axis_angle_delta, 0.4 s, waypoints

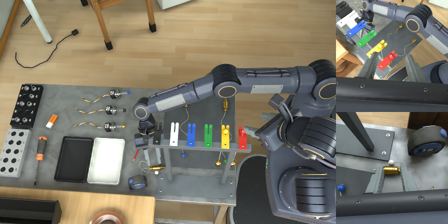R 595 128 53, -26 58 -77, 91 41 0, 30. L 279 118 518, 50 -40 -77, -62 -78 0, 50. Camera 370 551 1370, 15 -43 -89, -97 -24 -5

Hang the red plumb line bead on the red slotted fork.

right position: -0.2 0.3 -0.3; rotation: -0.86 -0.51 0.00 1.6; gripper: 2.7
left position: 0.0 0.0 0.0; rotation: 0.65 -0.75 0.12 0.1
